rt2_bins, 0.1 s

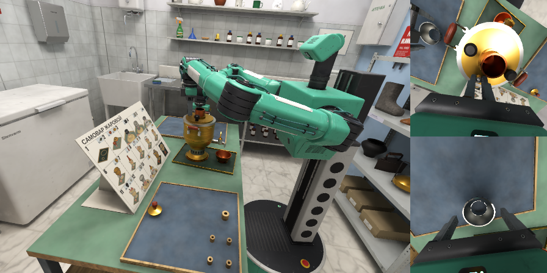R 563 -237 89, 0 0 -100, -98 21 0, 102. L 608 -11 238, -1 0 -100, -15 99 0, 14. Base. Camera 557 852 541, -3 -90 -44, -100 0 8

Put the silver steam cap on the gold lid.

0 128 128 128 128 128 128 18 128 129 127 127 127 128 187 128 128 128
